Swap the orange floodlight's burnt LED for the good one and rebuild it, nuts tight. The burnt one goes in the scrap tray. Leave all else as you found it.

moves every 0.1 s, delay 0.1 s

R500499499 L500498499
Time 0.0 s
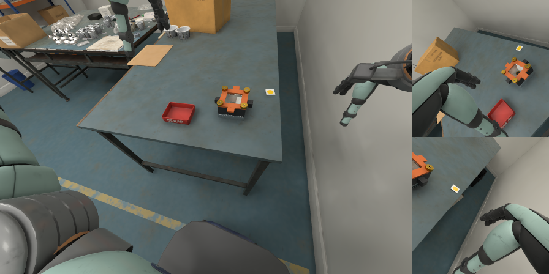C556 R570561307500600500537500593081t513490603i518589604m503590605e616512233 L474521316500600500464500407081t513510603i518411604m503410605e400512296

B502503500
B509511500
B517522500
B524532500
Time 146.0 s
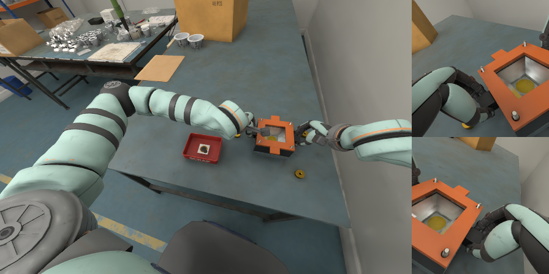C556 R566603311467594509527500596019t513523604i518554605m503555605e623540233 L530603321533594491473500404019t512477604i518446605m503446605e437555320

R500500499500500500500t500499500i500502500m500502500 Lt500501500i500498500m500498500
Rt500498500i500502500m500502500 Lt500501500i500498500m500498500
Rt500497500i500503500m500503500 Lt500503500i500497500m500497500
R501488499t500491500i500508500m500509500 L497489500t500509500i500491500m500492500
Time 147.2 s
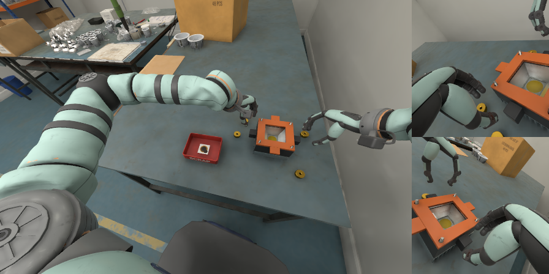C556 R568589305472596502486494599037t513514605i518564606m503564605e625530222 L528593329522597487436505423037t513486604i518436605m503436605e428548319

R494501480503472495500 L502505517507528503500
R494503480503472495500 L502507516507528504500
R495505481503473496500 L502508515507527504500
R495507482504472496500 L501510513507527504500
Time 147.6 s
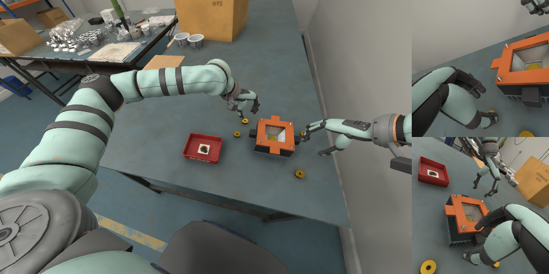C556 R566589297480598497446491584037t513514605i518564606m503564605e626532219 L529596337512599489410506457037t513486604i518436605m503436605e430550319

R495510483504472495500 L501512511507528504500
R495512485503473495500e499511510 L501514508506528504500
R495514488503472495500e498511514 L500516504506527503500
R496517491504472495500 L500511501505519502500
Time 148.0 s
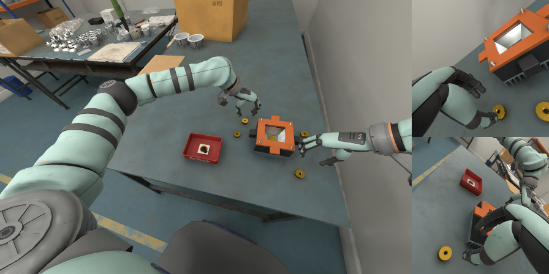C556 R564595289489599496413493549037t513514605i518564606m503564605e627538221 L529603343502600496400502504037t513486604i518436605m503436605e439557320

R497518493504473495500 L499504500503508501500
R498517495503474495500 L499499499
R498516496503474495500
R498511498503481497500 L499498499500500500500
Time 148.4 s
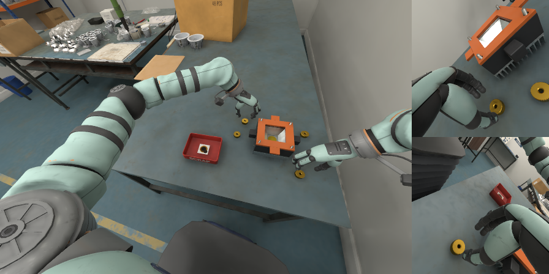C556 R563603286498600498400498509037t513514605i518564606m503564605e625544228 L529606344500600500401500516037t513486604i518436605m503436605e440558319

R499504499
R500500499500499499500
hold
R499498499
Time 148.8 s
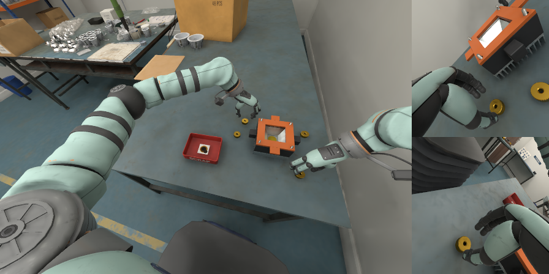C556 R563606286500600500400500497037t513514605i518564606m503564605e624545230 L529606344500600500401500516037t513486604i518436605m503436605e440558319

R499504499 L500504499
R500512499 L500513499
R500516499 L500516499
R500514499 L499513499
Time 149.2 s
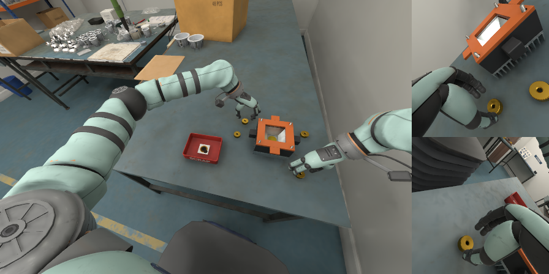C556 R563610286500600500400500497037t513514605i518564606m503564605e624548230 L529610344500600500401500516037t513486604i518436605m503436605e441561319

R500508499 L499508498
hold
hold
Rt500504500i500496500m500496500e499498503 Lt500497500i500503500m500503500
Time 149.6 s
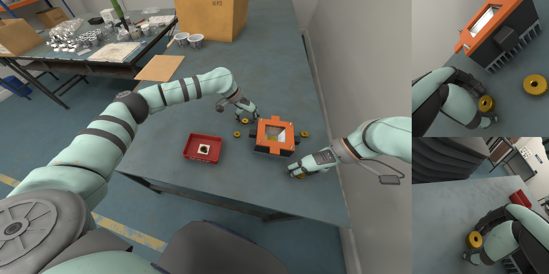C556 R564613286500600500400500497037t513514605i518564606m503564605e624549230 L529613343500600500401500516037t513486604i518436605m503436605e441562319

Rt500510500i500490500m500491500 Lt500491500i500509500m500508500
Rt500503500i500496500m500498500 Lt500488500i500512500m500511500
Rt500507499i499496499m500498499 Lt500499500i500501500m500500501
Rt501511498i499493498m500496499 Lt500496499i499502499m500499500
